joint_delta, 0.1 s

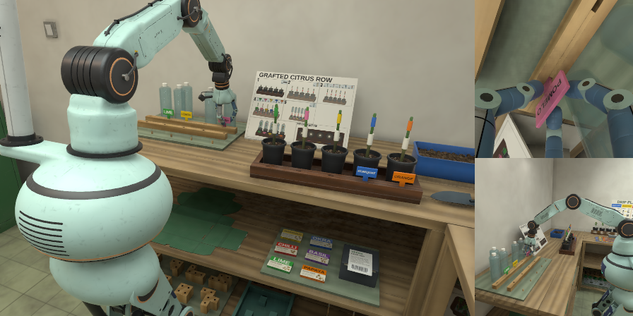R joints 0 56 66 0 40 0, 681 1 67, 21 0 -98, 98 0 21, 24, tips 0 -21 146, 17 10 146, -17 10 146. Torso joints 306. Base. Camera -596 -547 474, 86 33 -39, 36 -93 2

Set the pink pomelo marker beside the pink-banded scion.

R500500500500500500495t500505500i496498500m503498500
